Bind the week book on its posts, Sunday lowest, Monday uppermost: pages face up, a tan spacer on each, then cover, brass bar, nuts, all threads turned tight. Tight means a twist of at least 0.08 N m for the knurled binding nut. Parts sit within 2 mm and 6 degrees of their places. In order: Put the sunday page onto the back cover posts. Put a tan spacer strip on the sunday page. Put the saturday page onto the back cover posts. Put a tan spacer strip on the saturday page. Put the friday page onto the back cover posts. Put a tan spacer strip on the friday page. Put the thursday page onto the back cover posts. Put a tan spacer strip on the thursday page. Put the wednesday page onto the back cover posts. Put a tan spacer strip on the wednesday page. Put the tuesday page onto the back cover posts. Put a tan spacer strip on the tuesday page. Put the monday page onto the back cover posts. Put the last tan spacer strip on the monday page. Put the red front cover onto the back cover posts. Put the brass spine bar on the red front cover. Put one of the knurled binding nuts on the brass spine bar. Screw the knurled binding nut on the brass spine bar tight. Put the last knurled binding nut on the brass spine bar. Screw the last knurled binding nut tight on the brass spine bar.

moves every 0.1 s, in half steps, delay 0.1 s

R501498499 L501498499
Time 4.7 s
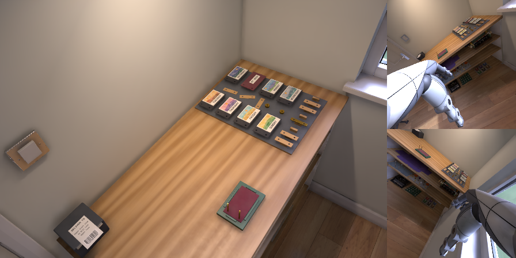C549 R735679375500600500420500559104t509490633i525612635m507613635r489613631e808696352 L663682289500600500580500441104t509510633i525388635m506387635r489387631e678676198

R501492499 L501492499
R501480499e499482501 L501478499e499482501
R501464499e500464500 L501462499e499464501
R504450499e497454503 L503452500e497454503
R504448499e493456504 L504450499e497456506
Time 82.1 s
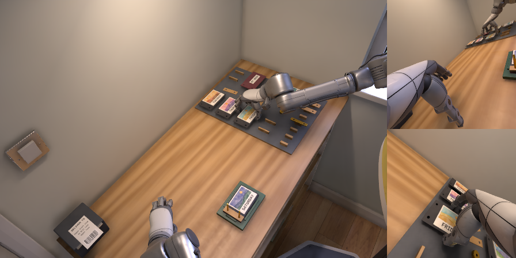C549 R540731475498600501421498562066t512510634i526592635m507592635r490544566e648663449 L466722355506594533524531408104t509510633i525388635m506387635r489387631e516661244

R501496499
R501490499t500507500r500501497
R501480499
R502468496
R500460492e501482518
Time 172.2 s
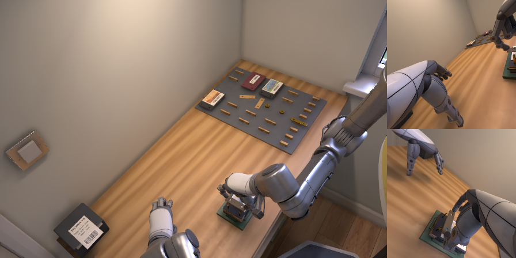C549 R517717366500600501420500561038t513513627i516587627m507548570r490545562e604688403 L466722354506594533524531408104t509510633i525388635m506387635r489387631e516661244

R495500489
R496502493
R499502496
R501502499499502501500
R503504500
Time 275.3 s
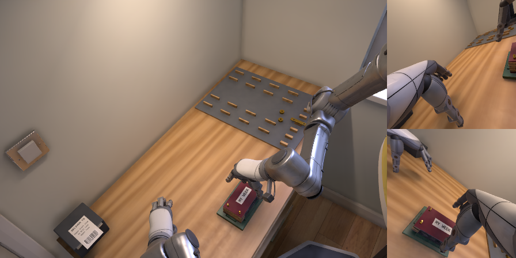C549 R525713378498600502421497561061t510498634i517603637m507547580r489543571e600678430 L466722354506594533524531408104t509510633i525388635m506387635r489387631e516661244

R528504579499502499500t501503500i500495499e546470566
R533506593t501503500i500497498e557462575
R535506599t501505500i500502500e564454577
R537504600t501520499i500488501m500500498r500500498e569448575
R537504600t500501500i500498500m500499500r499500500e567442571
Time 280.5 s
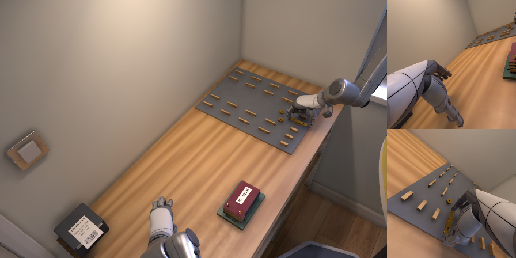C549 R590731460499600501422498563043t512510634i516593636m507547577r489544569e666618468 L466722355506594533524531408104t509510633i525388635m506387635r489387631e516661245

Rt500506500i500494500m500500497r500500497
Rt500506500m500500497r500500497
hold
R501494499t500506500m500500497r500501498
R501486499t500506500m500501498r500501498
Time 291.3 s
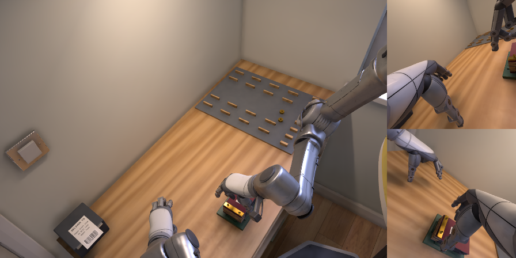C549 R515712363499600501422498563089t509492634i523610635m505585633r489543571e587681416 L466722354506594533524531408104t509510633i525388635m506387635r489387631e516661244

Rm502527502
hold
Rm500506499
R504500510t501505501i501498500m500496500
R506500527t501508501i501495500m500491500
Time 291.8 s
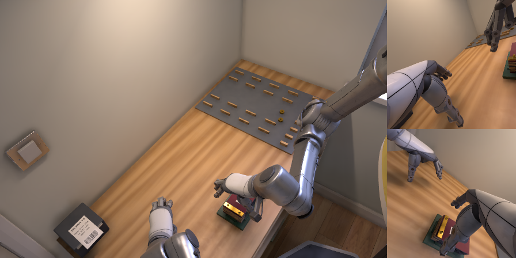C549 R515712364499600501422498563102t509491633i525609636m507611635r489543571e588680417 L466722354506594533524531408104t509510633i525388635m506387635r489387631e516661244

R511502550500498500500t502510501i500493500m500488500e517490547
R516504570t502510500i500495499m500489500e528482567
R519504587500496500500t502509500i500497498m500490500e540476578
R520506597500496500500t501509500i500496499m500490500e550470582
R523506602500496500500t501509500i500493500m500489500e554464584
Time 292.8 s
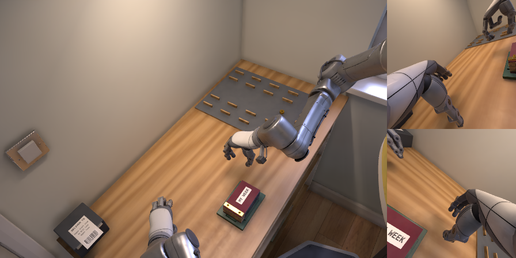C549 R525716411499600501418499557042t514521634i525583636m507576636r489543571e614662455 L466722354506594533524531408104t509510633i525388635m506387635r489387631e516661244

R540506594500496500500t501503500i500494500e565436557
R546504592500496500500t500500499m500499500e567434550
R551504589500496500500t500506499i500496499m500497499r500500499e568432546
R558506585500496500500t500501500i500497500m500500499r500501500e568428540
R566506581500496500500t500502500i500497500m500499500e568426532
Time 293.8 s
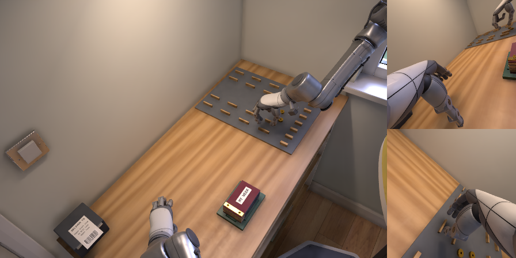C549 R561719457500600500413500549032t515527634i525575636m507575635r489543572e651623473 L466722355506594533524531408104t509510633i525388635m506387635r489387631e516661244

R574506552500496500500e542448498
R560510540500496500500e534466495
R540512528e523484495
R522514515e511502495
R511512506e503506497
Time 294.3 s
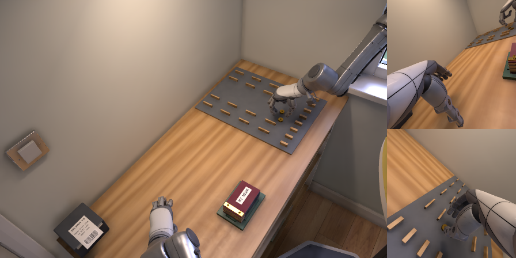C549 R573723466500600499412500547032t515527634i525575636m507575635r489543572e659615472 L466722355506594533524531408104t509510633i525388635m506387635r489387631e516661244

R504506502e499506499
R501500499
hold
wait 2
R500498497
R499498496
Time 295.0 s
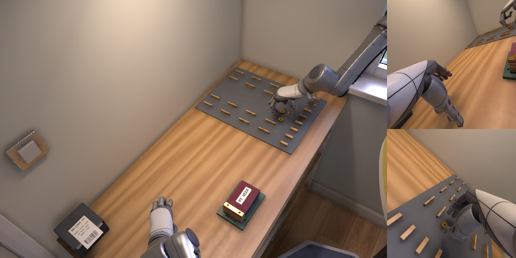C549 R573724466500600500412500547032t515527634i525575636m507575635r489543572e660616472 L467722355506594533524531408104t509510633i525388635m506387635r489387631e516660245

hold
R502496496
R502496496
hold
R501500499i500498500m500499500
R503510500t501504500i500495500m500496500
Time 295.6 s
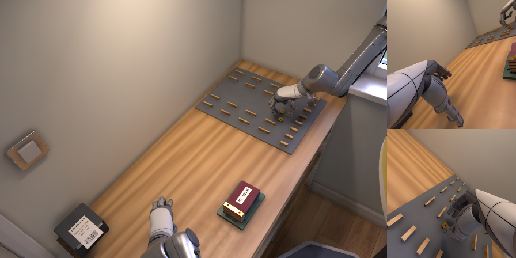C549 R573723466500600500412500547031t515527634i525574636m507575635r489543572e659616472 L466722355506594533524531408104t509510633i525388635m506387635r489387631e516660245

R506520503i500495500
R506526503m500496501
R504528502t500499500m500499500
R504522499t500506499i500496499m500497499r500500498
R503516497t500499501i500499500m500499500r500500499
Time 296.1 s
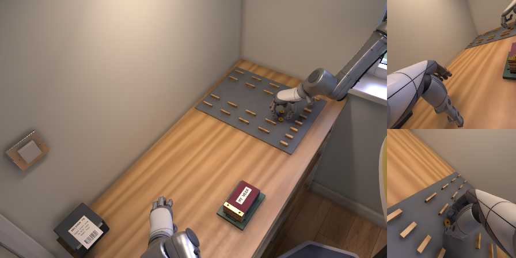C549 R574730467500600499412500547023t515530634i525569636m507570635r489543572e660622470 L467722355506594533524531408104t509510633i525388635m506387635r489387631e516660245

R501510499t500499500
R501506499t500506499i500497499m500496499r500500499
Rt500501500i500501500m500500499r500500501
Rm500501500
hold
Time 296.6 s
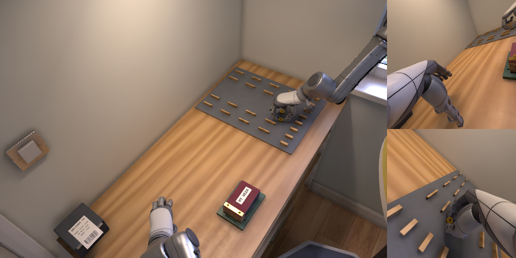C549 R574732467500600500412500547017t516534634i525567635m507568634r489543571e661624469 L466722355506594533524531408104t509510633i525388635m506387635r489387631e516660245

hold
Rt500502500i500497500m500497500
Rt501504500i500495500m500495500
hold
Rt500501500i500499500m500499500
Rt501511497i499495498m500496498r500500498
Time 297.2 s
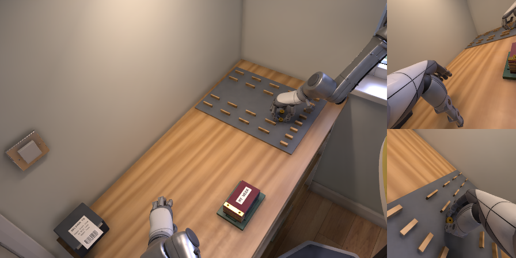C549 R574732467500600500412500547014t516535634i525565636m507565635r489543571e661624469 L466722355506594533524531408104t509510633i525388635m506387635r489387631e516660245

Rt502521493i499491497m499491496r500500497
Rt502523491i498489496m499490495r500500497
Rt502520492r500500497
Rt501518493i498487495m500491496r500500497
Rt501517494i498487496m500492497r500500497
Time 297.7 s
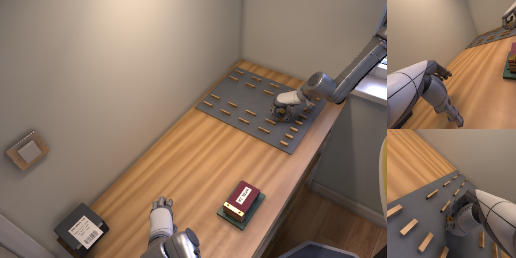C549 R574732467500600500412500547009t517539633i525565635m506563634r489544567e661624469 L466722355506594533524531408104t509510633i525388635m506387635r489387631e516660245

Rt501517494r500500497
R500494497t501516494i498489496m500493497r500501497
R500486497t500514496i498491497m500494498r500501497
R500474497t500512496i498492497m500495498r500501497
R501464499t500511496m500496498r500501498
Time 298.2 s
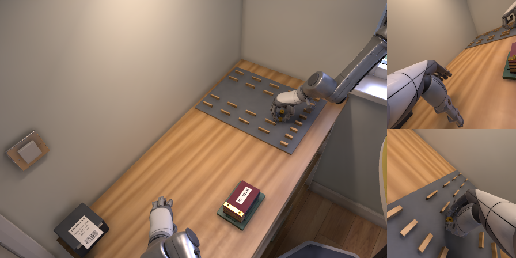C549 R574731467500600500412500547009t516538634i526564635m507563635r489545562e661622470 L466722355506594533524531408104t509510633i525388635m506387635r489387631e516660245

R497454494t500510497i498493498m500497499
R486444485t500509497r500502499e482456519
R464446471501498499500t500511497e468470522
R440462454501496499500t500511497i499492497e458504517
R425478444500496500500t500510497e449538510
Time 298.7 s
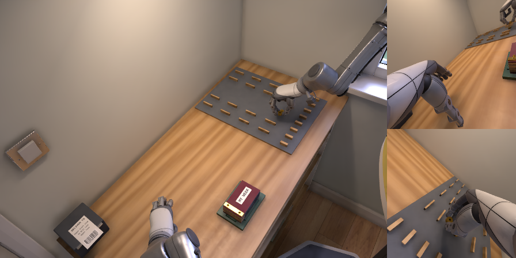C549 R568718463500600500411500546010t516537634i526565636m507563635r489547560e655615474 L467722354506594533524531408104t509510633i525388635m506387635r489387631e516661245

R420486438500496500500t500510497i499493497e443556504
R418490434500494500500t499509497i498494498e438562501
R420492430500494500500t499509497e434566497
R423492427500496500500t500510497i498493498e431568491
R427490423500496500500t500511497e430566487
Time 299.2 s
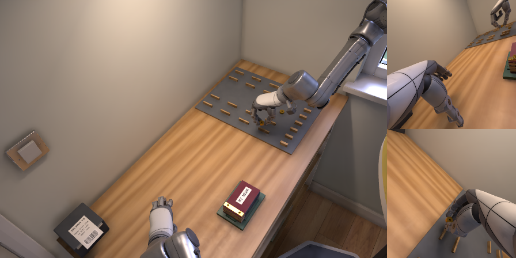C549 R546716446501600500410500543010t516537634i525565635m507563635r489547560e638631474 L466722355506594533524531408104t509510633i525388635m506387635r489387631e516661245

R432490419501494501500t500511496m500496498e427566481
R437492416t499511496e426564477
R444490412499496501500t499510497
R450490407499494501500t499511497i499491497
R459492404500494500500t499513496m500495498
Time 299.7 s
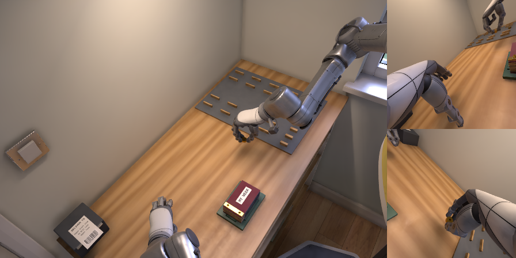C549 R528714423500600500408500539010t516537633i525565635m507563635r489547560e619649466 L466722354506594533524531408104t509510633i525388635m506387635r489387631e516661244

R466492400500496500500t500514496m500496498e426556454
R472492397500496500500t499513496e429552451
R479492396500494500500t499512496e434550444
R485492396500494500500t499511497m500497499e438548440
R486492398500496500500t499510497i498493498e440544436
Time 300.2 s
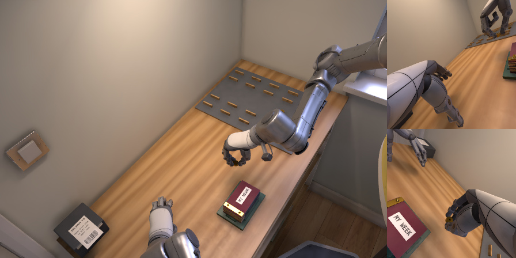C549 R520712393500600500406500534010t516537634i526564635m507563634r489547560e601663452 L466722354506594533524531408104t509510633i525388635m506387635r489387631e516661244

R486494406500496500500t499510497e442538436
R487498416500496500500t499509497m500497499e451530439
R486504433t499508497m500498499e462522451
R489512453499498501500t499508497
R492516471t499508498i499494498
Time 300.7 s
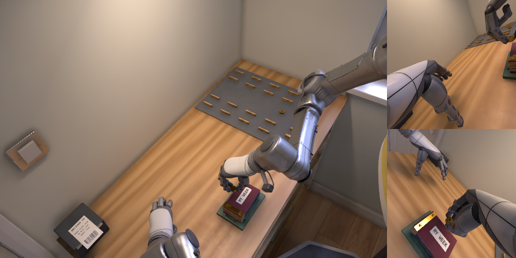C549 R516712374500600501405500531011t516537634i526564635m507563635r489547560e590671437 L466722354506594533524531408104t509510633i525388635m506387635r489387631e516661244

R496514484t499510497i498493497m500497499
R497512491t499512496i498492497
R499508496t499512496
R499504499t499513496m500496498
Rt499513496
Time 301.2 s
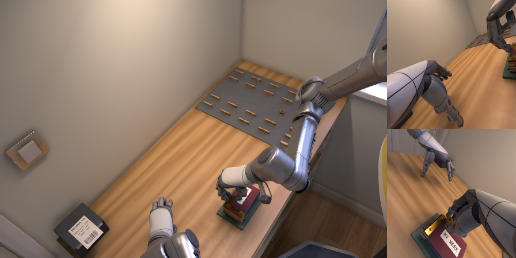C549 R514716370500600500405500531010t516537634i525564635m507563635r489547560e589673435 L466722354506594533524531408104t509510633i525388635m506387635r489387631e516661244

Rt499513496
R503498500t499513496
Rt499513496i499491497
Rt499513496
Rt499513496
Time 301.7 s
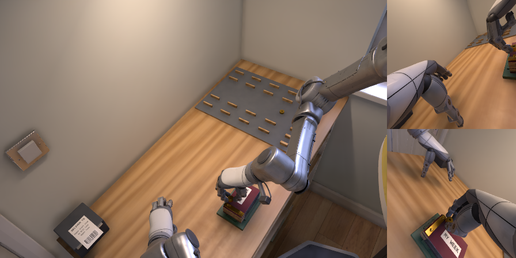C549 R514716370500600500405500531010t516537634i526564635m507563634r489547560e589673434 L466722354506594533524531408104t509510633i525388635m506387635r489387631e516661244

R504500502t499512496
Rt499512496m500497499
Rt499512496
R501498501t498512496
Rt498512496
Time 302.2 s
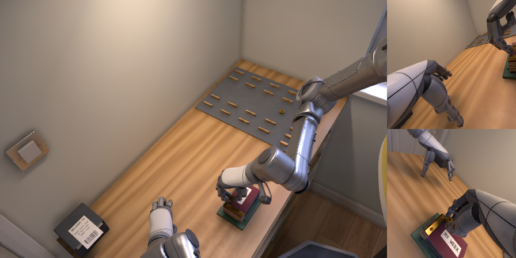C549 R514716370500600500405500531010t516537634i526564635m507563635r489547560e590673435 L466722354506594533524531408104t509510633i525388635m506387635r489387631e516661244

Rt498511497
R499498496t498511497i498492497
R495496491t498511497
R492498488t498511496m500497499
R492500488t498511497i498493498m500498499
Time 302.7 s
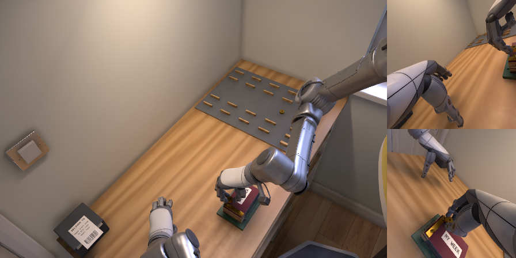C549 R513716369500600500405500531010t516537634i526564635m507563635r489547560e588673433 L466722354506594533524531408104t509510633i525388635m506387635r489387631e516661244

R493500490t498510497
R497500494500500500500t498510497
R500502497t498509497
R501504499t498509497
Rt498509497
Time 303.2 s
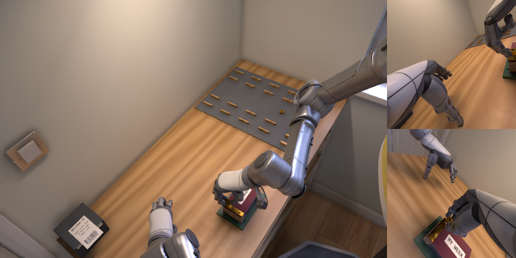C549 R511717367500600500405500531010t516537634i526564635m507563635r489547560e587673431 L466722354506594533524531408104t509510633i525388635m506387635r489387631e516661244

Rt498509497
R501500501t498510497
R501500504t498511497
R503500503t498511496i498492497
R506500500t498511496
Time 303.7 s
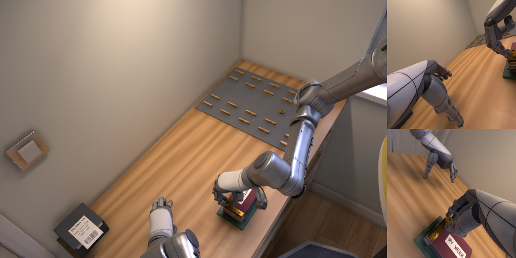C549 R511717367500600500405500531010t516537634i526564635m507563635r489547560e587674432 L466722354506594533524531408104t509510633i525388635m506387635r489387631e516661244

R504502499t498511497
Rt498512497i498491497m500496499
R501502501t498514495i498490496
R501504501t498514495
Rt498512496i499492497m500497499
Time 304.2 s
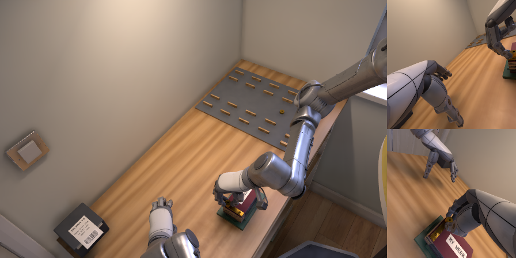C549 R511718367500600500405500531010t516537634i525564635m507563635r489547560e588674431 L466722354506594533524531408104t509510633i525388635m506387635r489387631e516661244

Rt498511497m500498499
Rt498512497
Rt498512497
R503500500500502500500t498511496
R503500500500516500500t498510496e493508484
R501500499500534500500t497509497i498493498m500498499
R499500499500562500500t498510497
R500500497500580500500t498514496i498492498m500497499e494540395
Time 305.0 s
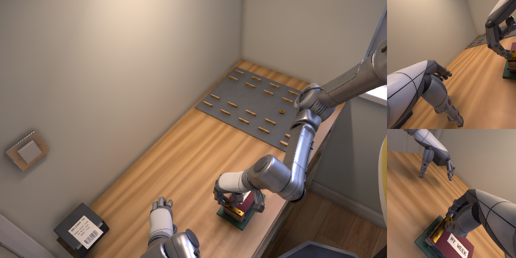C549 R511718367500600500412500548011t516536634i525564635m507563635r489547560e587679422 L466722354506594533524531408104t509510633i525388635m506387635r489387631e516661244

R503500497501556499500t498515495i499492497
R503500497503522500500t498514495
Rt498512496
Rt497512496
R501500501500498500500t498509497i498494498m500498499
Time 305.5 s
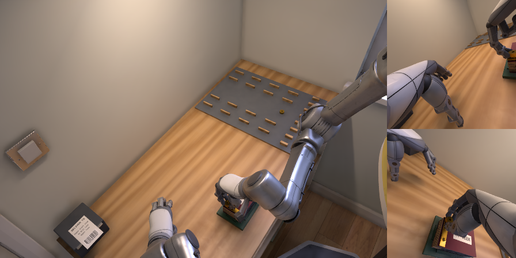C549 R511718367500600501433500574010t516537634i526564635m507563635r489547560e587682413 L466722354506594533524531408104t509510633i525388635m506387635r489387631e516661244

R501500501500494500500t499503499i499498499m500499499
R501498501500488500500t500501500i500501500m500501500
R501492501500476500500t500500499
R501488501499462501500t500499500i500501500m500501500
R501490501499434501500i500501500m500501500e495462588
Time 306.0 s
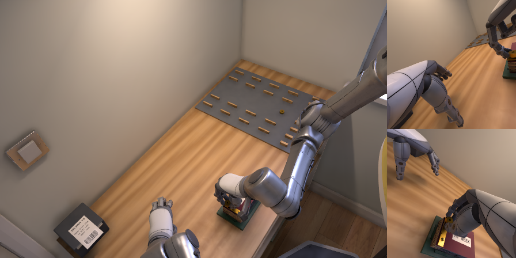C549 R511718367500600501423500564014t516535634i526565635m507564635r489547560e587680419 L466722354506594533524531408104t509510633i525388635m506387635r489387631e516661244

R503496503499410499500t500498500i500503500m500503500e492438617
R503498503499398499500t500498500m500503500
R503498503497396500500i500502500m500503500e481410617
R503498503497396500500t500499500i500502500m500503500r500498505
R503496503497396500500t500499500
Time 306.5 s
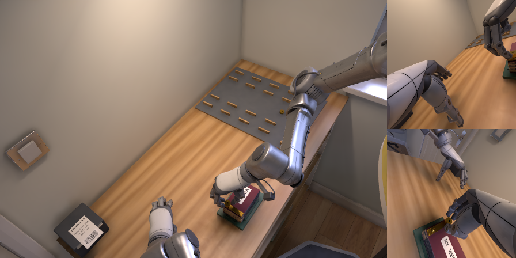C549 R511717367500600502404500474020t516533634i526569635m507569635r489546561e582659448 L466722354506594533524531408104t509510633i525388635m506387635r489387631e516661244

R501496501496396498500r500499506e430372569
R501498501497398497500r500499506
R500496500497406497500t500499500r500499505
R500496500497412497500r500499504
R500496500497420497500t500499501
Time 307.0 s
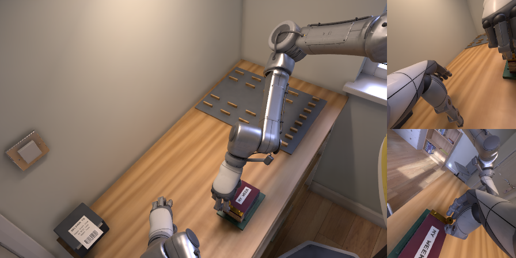C549 R512717367500600501455501411022t516532634i526570635m507570635r489544570e557623456 L466722354506594533524531408104t509510633i525388635m506387635r489387631e516661244

R499496499499430499500
R496496501500436500500e345322319
R493494507501440501500e385374320
R496492507501442499500e438444379
R503496503503444497500e473500440
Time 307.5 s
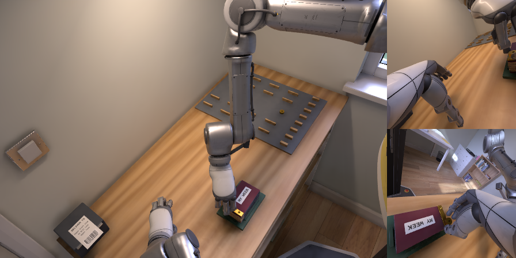C549 R510717367498600499516499401022t515531635i526570635m507570635r489544571e527589424 L466722354506594533524531408104t509510633i525388635m506387635r489387631e516660244

R508500506503446497500e485520464
R505500506501438499500e484522457
R503500500501418499500e478528436
R502502496501402499500e481536430
R502500496501396499500e485542434
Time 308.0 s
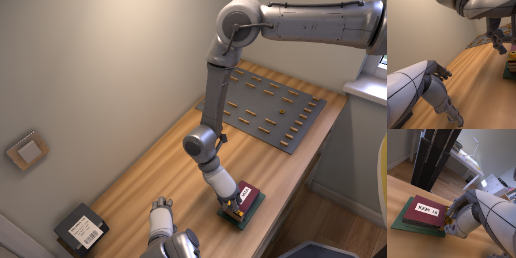C549 R511717368499600499579500438022t515531635i526570635m507570635r489544571e522594412 L466722354506594533524531408104t509510633i525388635m506387635r489387631e516661244

R501498499501396499500e490548446
R503500500501396499500e497552459
R503500500501396499500e500546462
R501500499503396500500e500542462
R500500497501396501500e499538467
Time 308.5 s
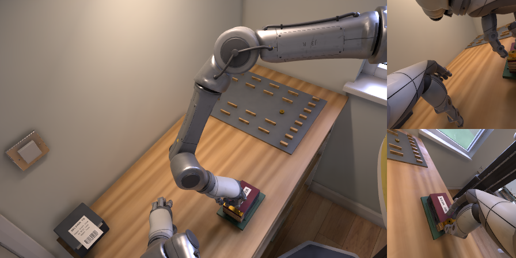C549 R511717368501600499598500521022t515531635i526570635m507570635r489544571e521604401 L466722354506594533524531408104t509510633i525388635m506387635r489387631e516661244

R502502496501396501500e503534480
R502504496501410501500e503528486
R503510497501434501500
R503510497500460500500
R503504497500484500500
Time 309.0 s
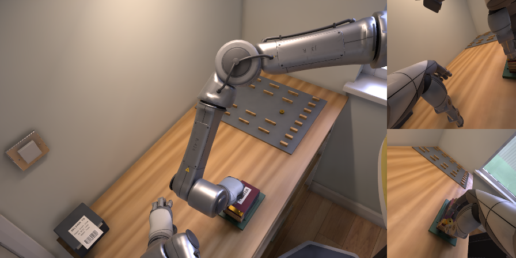C549 R511718367500600500554500584022t515531635i526570635m507570635r489544571e521608397 L466722354506594533524531408104t509510633i525388635m506387635r489387631e516661244

hold
R503500500
hold
Rt501504500i500498501m500498501
R504498499t501506500i500496501m500496501
Ri500495500m500495500
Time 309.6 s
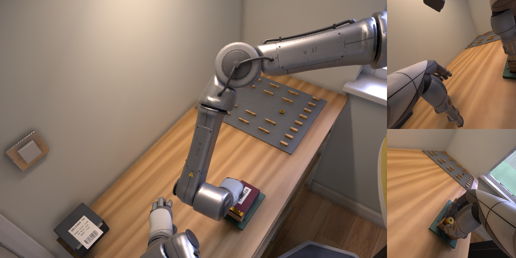C549 R511719367500600500551500586020t516533635i526569636m507569636r489544571e521608396 L466722354506594533524531408104t509510633i525388635m506387635r489387631e516661244

R503498500500502500500t500503499i499497499m500498499
Rt501510497i499496498m500496498r500500498
R504498502500504500500t501511496i499496498r500500497
R504498502500506500500t501514496i499494498m500494498r500500497
R503498503500506500500t501517494i499491497m499492496r500500497
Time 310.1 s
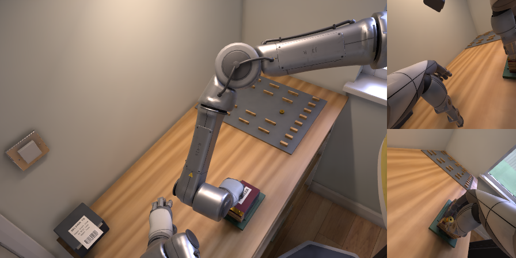C549 R511719367500600500553499585011t517538634i526566635m507565635r489544569e521609397 L466722354506594533524531408104t509510633i525388635m506387635r489387631e516661244

R501498501500516500500t501518494i498490497r500500497
R503498500499536501500t501516495i498491498r500500497
R504498502499560501500t500513496i498493498m500494498r500500497
R501498504500584500500t500513496i499493498r500501497
R503498503500598500500t500513496r500501497
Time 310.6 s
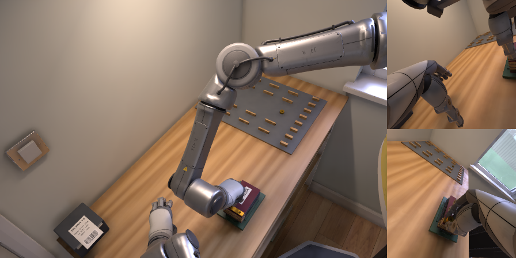C549 R511719367500600500585499553010t517538634i525565635m506565635r489544564e523614403 L466722354506594533524531408104t509510633i525388635m506387635r489387631e516661244

R503498503499604501500t500513495r500501497
R503498503499606501500t500513495r500501498
R503498503499606501500t500512496i499494498
R503498503499604501500t500512497r500501499
R503498503499604501500t500512496
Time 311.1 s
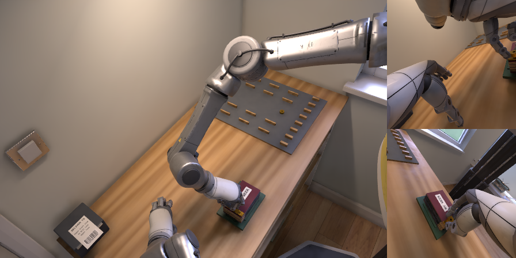C549 R511719367500600501595500468010t517538634i526564635m506565635r489546561e532621425 L466722354506594533524531408104t509510633i525388635m506387635r489387631e516661244

R504498502499606501500t500512496
R504498502499606501500t499511496m500495498
R504498502497604503500t499511496e559500582
R504498502497604503500t499511497
R504498502499606501500t499511496
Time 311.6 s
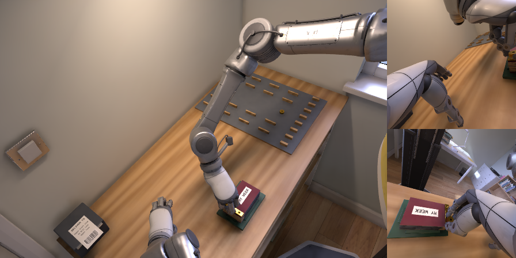C549 R511719368501600501526501403010t516538634i526564635m506565635r489546560e546620447 L466722354506594533524531408104t509510633i525388635m506387635r489387631e516661244

R504498499499604501500t499512496
R504498493497604503500t499512496
R505496490497604503500t499513496m500494497e417394424
R502494493499604501500t499514495e440442430
R500498503503606503500t499514495e486516477
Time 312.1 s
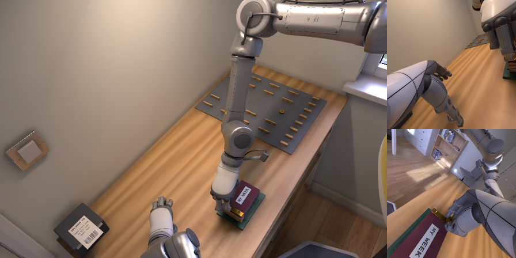C549 R511719366501600498434499425010t516537634i526564635m506564634r489546560e535601439 L466722354506594533524531408104t509510633i525388635m506387635r489387631e516660244

R505498506504606502500t499514496e524578513
R510498507504604502500t499514496i498494498e543614522
R507498504504604502500t499515495
R504498499504604502500t499515495i499493498m500494498
R503498494504604502500t499514496i499493498e504588446
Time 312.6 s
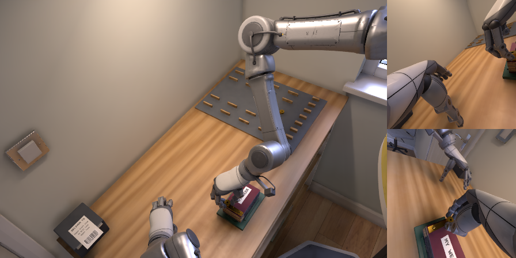C549 R511719368501600499401501514010t516538634i525564635m507564634r489546560e542626439 L467722355506594533524531408104t509510633i525388635m506387635r489387631e516661244

R503498494504606502500t499513496e503582439
R503498497504584502500t499513496i499495498m500495498
R504498499503542500500t499511496i499496498
R504496499501512501500t498510497i499497499m500496499
Rt498507498m500497499
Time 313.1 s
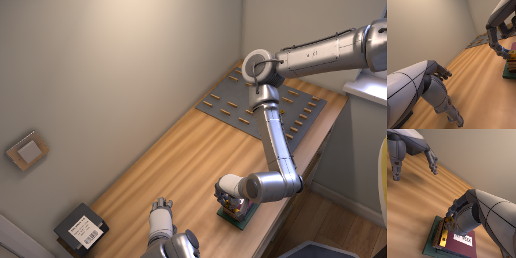C549 R511719367501600500433500574011t516537634i526564635m507565635r489546560e544639429 L466722354506594533524531408104t509510633i525388635m506387635r489387631e516660244

R503498500t498507498
R503498500500496500500t499504499i500498499m500498499
R503496500500492500500t500501500i500499500m500499500
R503494500500484500500t500500499i500501500m500501500
R501488501500472500500t500500499e491468517
